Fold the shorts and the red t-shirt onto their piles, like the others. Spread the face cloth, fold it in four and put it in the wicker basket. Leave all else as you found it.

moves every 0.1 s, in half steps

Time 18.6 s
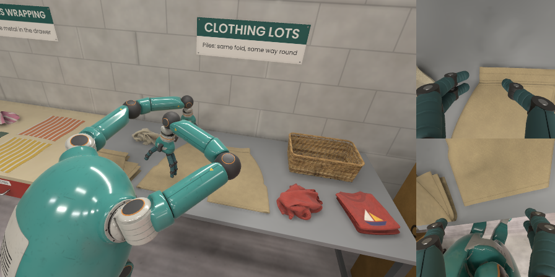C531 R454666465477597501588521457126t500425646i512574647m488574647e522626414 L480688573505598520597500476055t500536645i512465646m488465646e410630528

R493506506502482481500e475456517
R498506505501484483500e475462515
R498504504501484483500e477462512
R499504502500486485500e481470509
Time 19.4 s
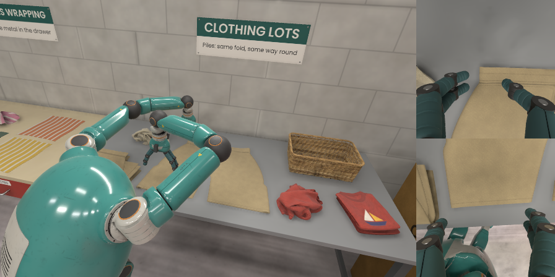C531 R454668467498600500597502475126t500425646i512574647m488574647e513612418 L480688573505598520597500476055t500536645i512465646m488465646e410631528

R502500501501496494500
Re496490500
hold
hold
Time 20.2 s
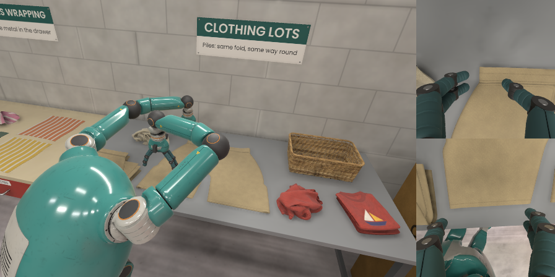C531 R453670467500600500597500477126t500426646i512572647m488572647e511610419 L480688573505598520597500476055t500536645i512465646m488465646e410630528

R462532516t500512500i500488500m500488500
R452540518t500511500i500489500m500489500
R450544519t500508499i500490499m500490499
R449546521t500506500i500489500m500489500
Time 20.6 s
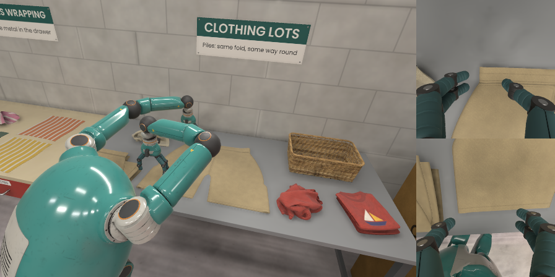C531 R443679471500600499597500477100t500440646i512557647m488557647e504614427 L480688573505598520597500476055t500536645i512465646m488465646e410630528

R449544521502500501500t500505500i500489500m500489500
R450544519t500506500i500488500m500488500
R456538515t500507500i500489500m500489500
R463532514t500508500i500489500m500489500
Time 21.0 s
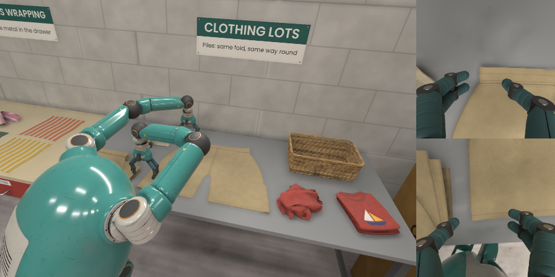C531 R432687475500600500597500477080t500447646i512544647m488544647e496619435 L480688573505598520597500476055t500536645i512465646m488465646e410630528

R473524512t500508500i500490500m500490500
R481518507t500509500i500495500m500495500
R489508504t500509500i500496500m500496500
Rt500509500
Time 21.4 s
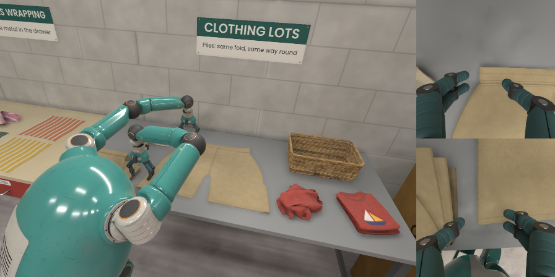C531 R429691477500600500597500477063t500457646i512537647m488537647e492621438 L480688573505598520597500476055t500536645i512465646m488465646e410630528

Rt500500499i500497500m500497500
Rt500508499i500491499m500491499
R500502500t500502500i500499500m500499500 L500502500
R500504500t500511499i500494499m500494499 L500506500
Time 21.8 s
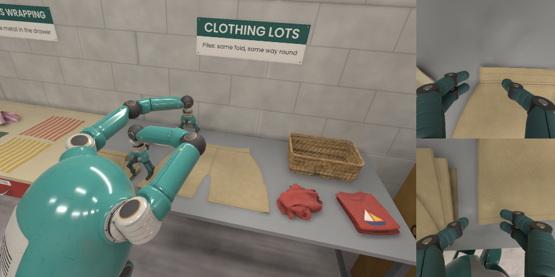C531 R429691477500600500597500477053t500463645i512532647m488532647e492621438 L480689573505598520597500476055t500536645i512465646m488465646e410630528

R500508500t500501500i500504500m500504500 L500512500
R500514500 L500518500
R501520498e500500500 L499524502
R503520499e497504503 L499526502
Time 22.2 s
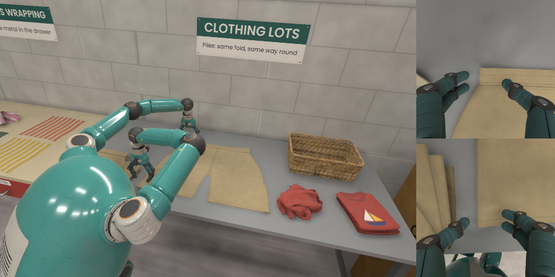C531 R429694477500600500597500477054t500464645i512535646m488535646e492622438 L480693573505598520597500476055t500536645i512465646m488465646e410632528

R502518501 L500526500
R500518500 L498524499
R500514500 L498518499
R501512498 L500514500
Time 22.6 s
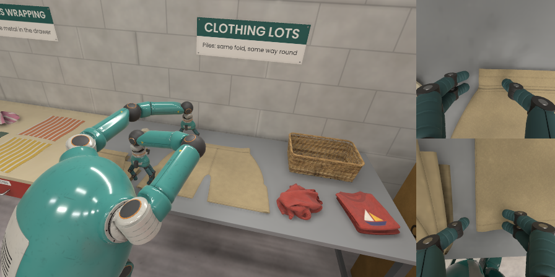C531 R429698477500600500597500477055t500464645i512536646m488536646e492624439 L480698573505598520597500476055t500536645i512465646m488465646e410635528

R500508500 L500510500
L500506500
hold
R500500500
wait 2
R500502500 L500502500
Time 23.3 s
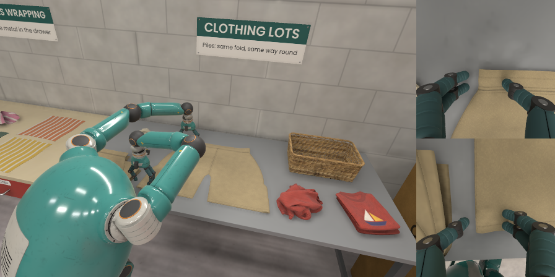C531 R429699477500600500597500477055t500464645i512536646m488536646e492625439 L480699573505598520597500476055t500536645i512465646m488465646e410635529

R500504500 L500504500
R500506500 L499506502
L501506503
R500504500 L502506501
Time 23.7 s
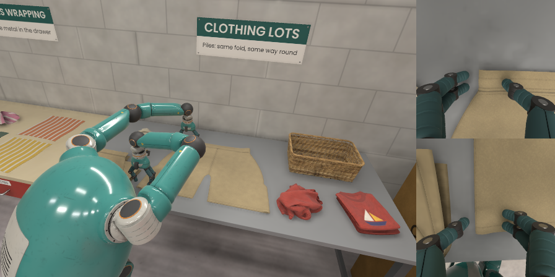C531 R429699477500600500597500477055t500464645i512536646m488536646e492625439 L480700573505598520597500476055t500536645i512465646m488465646e410636528

R500506500 L500504500
R500506500 L499504502
R500506500 L499504502
R500506500 L502506501
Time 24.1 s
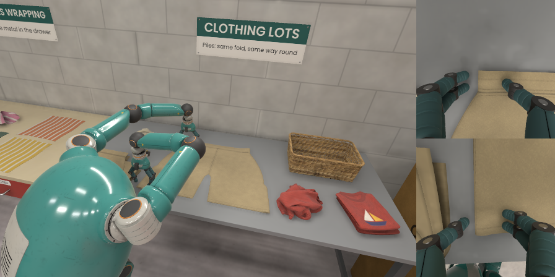C531 R429701477500600500597500477055t500464645i512536646m488536646e492626439 L480701573505598520597500476055t500536645i512465646m488465646e410637528

R500504500 L502506501
R500504500 L499506502
R500506500 L499506502t500501500
Lm500500501
hold
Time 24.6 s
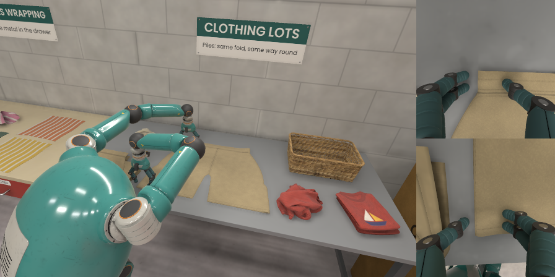C531 R429701477500600500597500477055t500464645i512536646m488536646e491626439 L480701573505598520597500476055t500537645i512465646m488465646e411637528

Lm500499501
Ri500500501m500500501
Lm500499501
hold
Rt500504500i500496500m500496500 Lt500496500i500504500m500503501
Rt500505500i500495500m500495500 Lt500495500i500505500m500505500
Ri500495500m500495500
Rt500505500i500495500m500495500 Lt500495500i500505500m500505500
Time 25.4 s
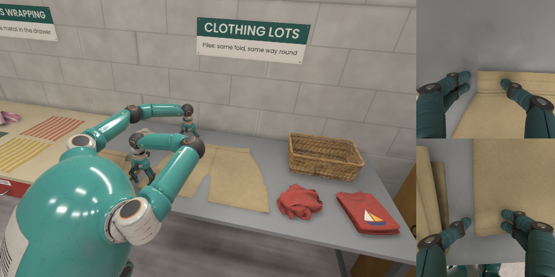C531 R429701477501600500597499477049t500468645i512533647m488533647e491626439 L480701574504598520597500476049t500534645i512468646m488466646e411637528

Rt500505500i500495500m500495500 Lt500495500i500505500m500505500
Ri500495500m500495500 Lt500495500
Rt500505500i500495500m500495500 Lt500495500i500505500m500505500
Rt500504500i500495500m500495500 Lt500495500i500505500
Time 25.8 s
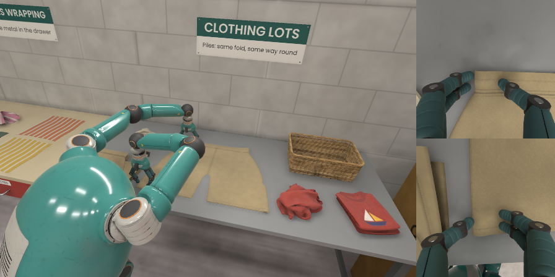C531 R429701477501600500597499477040t500472645i512530647m488530647e491626439 L480701574505598520597500476042t500529646i512473646m488468646e411637528

Rt500504500i500495500m500495500 Lt500495500m500505500
Rt500504500i500495500m500495500 Lt500495500i500504500
Rt500504500i500495500m500495500 Lt500495500i500504500m500500501
Rt500504500i500495500m500495500 Lt500494500i500504500m500499500
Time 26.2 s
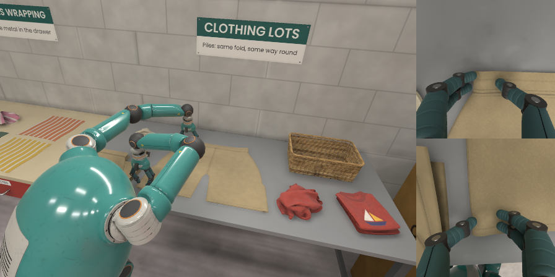C531 R429701477501600500597499477031t500477645i512525646m488525646e491626439 L480701574505598520597500476034t500524646i512478646m488469646e411637528

Rt500504500i500495500m500495500 Lt500494500i500504500
Rt500504500i500495500m500495500 Lt500494500i500505500
R498504499t500504500i500495500m500495500 Lt500494499
Rt500504500m500495500 Lt500494499i500505500
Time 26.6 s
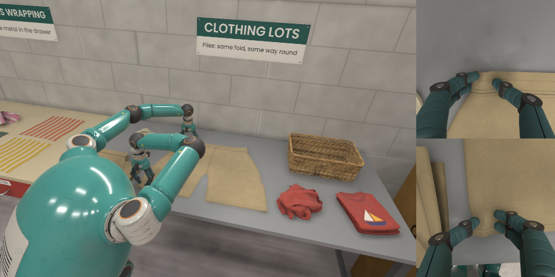C531 R429701477500600500597500477022t500482645i512521646m488521646e491626439 L480701573505598520597500476026t500519646i512482647m488468646e411637528

Rt500504500i500496500 Lt500494500i500505500
Rt500504500i500496500m500495500 L499508502t500495500i500505500
Rt500504500i500496500 Lt500495500i500505500
R500506500t500504500i500496500m500495500 L499506502t500494500i500506500
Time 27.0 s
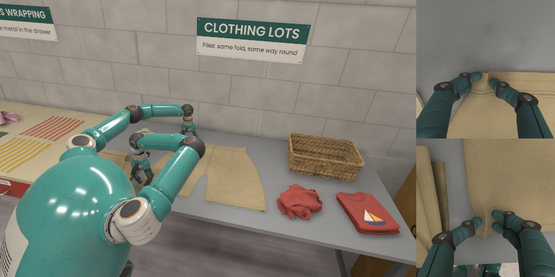C531 R429701477500600500597500477014t500486645i512517646m488517646e491626439 L480701573505598520597500476019t500514646i512486647m488468646e411637528

Rt500505500i500496500m500495500 Lt500494500i500506500m500499501
Ri500496500 Lt500494500i500506500
Rt500505500i500496500m500496500 Lt500493499i500507499
Rt500505500i500496500m500495500 Lt500493499i500507499
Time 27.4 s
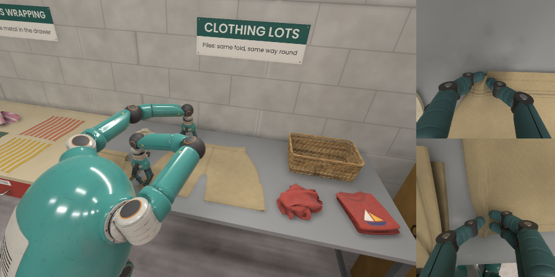C531 R429701477500600500597500477006t500490645i512514646m488513646e492626439 L480701573505598520597500476012t500509646i512491648m488468646e411637528

Rt500505500i500496500 Lt500493499i500507499
R500504500t500505500i500496500m500495500 Lt500494499i500507499
Rt500506500i500495500m500499500 Lt500494497i500506497m500504500
Rt500501499i500494500 Lt500483491i500515493m500513498
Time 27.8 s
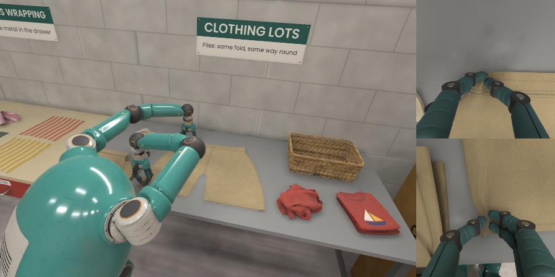C531 R429701477500600500597500477002t500493647i512512647m488512647e492626439 L480701573505598520597500476008t500506646i512493648m488468646e411637528

Ri500497500 Lt500475484i500522488m500520495
R500506500t500513493i500491496m500490496 Lt500473483i500524487m500521494
Rt500523488i500485492m500483493 L499506502
Rt500529483i500479489m500478490 Lm500511497
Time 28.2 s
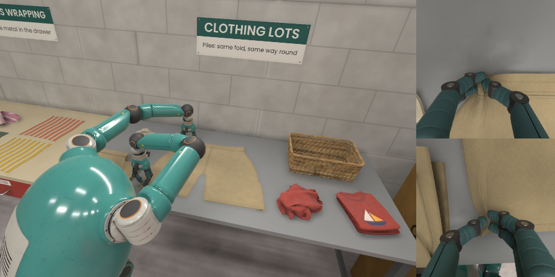C531 R429701477500600500597500477000t500496645i512510646m488510646e492626439 L480702574505598520597500476000t500501644i512493648m488480644e411637528

R500504500 L499506502
hold
hold
R500506500
hold
hold
L499508502
hold
L499506502
hold
hold
R500504500
hold
hold
R500506500
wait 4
L499508502
hold
R500504500 L499506502
hold
hold
R503492499 L499502502
R504476500 L502496501
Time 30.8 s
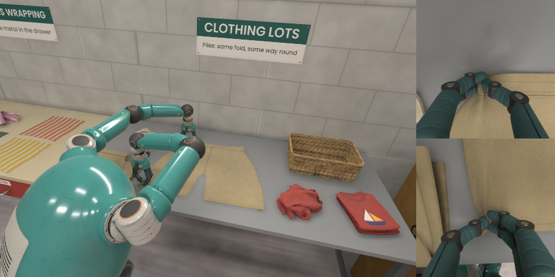C531 R429700476500600500597500477000t500496645i512510646m488509646e492626439 L480702574505598520597500476000t500501644i512493648m488480644e411637528

R509458500 L502486501503500499500
R512446499 L503478499t500479487i500523488m500509497
R515442496 L502476501t500486492i500519491m500503499
R515444496 L504478500t500491496i500515494m500498501
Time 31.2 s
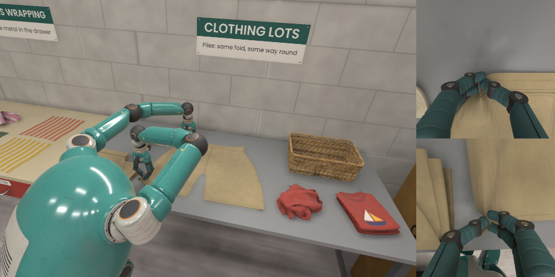C531 R431691476500600500597500477000t500496645i512510646m488509646e494620436 L481698574505598521597500476000t500499643i512493648m488482644e411635528

R519446498 L507480499503498499500
R521446497 L507482499
R524446496 L504482500504500500500
R529448494 L504484500t500490495
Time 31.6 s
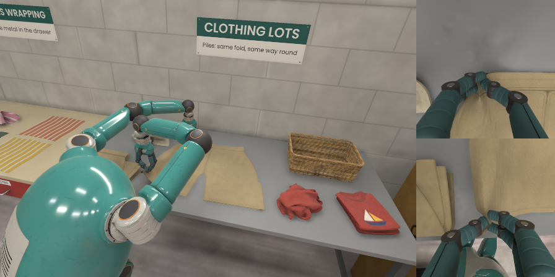C531 R436678475500600500597500477000t500496645i512510646m488509646e497615432 L482693573506597523597500477000t500499644i512493648m488480645e411633528

R532450493 L506484501503500499500m500501499
R534450493 L509484500503500499500
R534452493 L507484499504500500500i500516493
R536454492e520474472 L507486499504500500500
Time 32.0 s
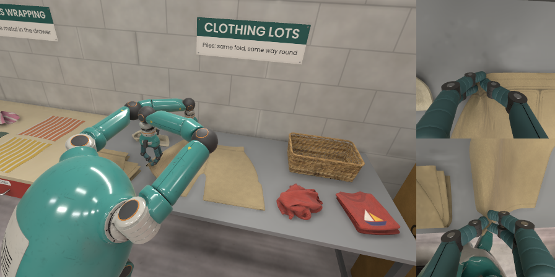C531 R444667474500600500597500477000t500496645i512510646m488509646e502610427 L484690573506596526597500477000t500499644i512493648m488480644e412631527

R538458493 L506488501503500497500m500501500
R540460494 L507488499505500498500
R541462492 L507488499
R544462489498498499500 L509488500504498500500
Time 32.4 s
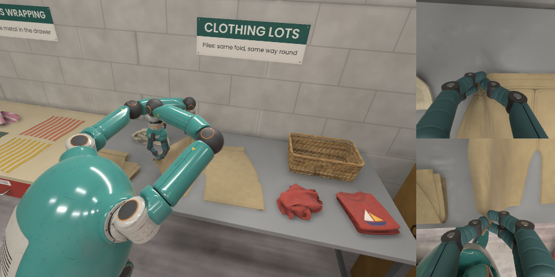C531 R452658472500600500597500477000t500496645i512510646m488509646e507606421 L485687573507596529597500477000t500499644i512493648m488480645e412630527

R547464488 L509488500505498498500
R548466491 L508490497
R544472491 L507492499503500499500
R536478492 L507492499505498498500
